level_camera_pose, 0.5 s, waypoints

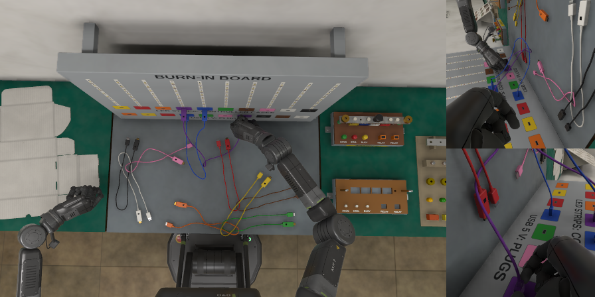R 86 1197 263, 3 65 76, -100 7 -2, 5, tips 19 33 107, 18 59 108, 6 46 63, -11 43 55, -22 42 51. L -444 1112 16, 1 58 81, -100 0 1, 16, tips 17 -25 106, 17 -69 108, 6 -43 74, -10 -40 66, -21 -39 60. Base. Camera 1275, 1 99 13, 100 -1 0
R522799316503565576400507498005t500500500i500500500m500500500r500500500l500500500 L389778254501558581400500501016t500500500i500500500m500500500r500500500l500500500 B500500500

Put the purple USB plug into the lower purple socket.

R522799318503557582400507498000t500518490i504483490 L389778254501559581400500501016r500500499l501500500
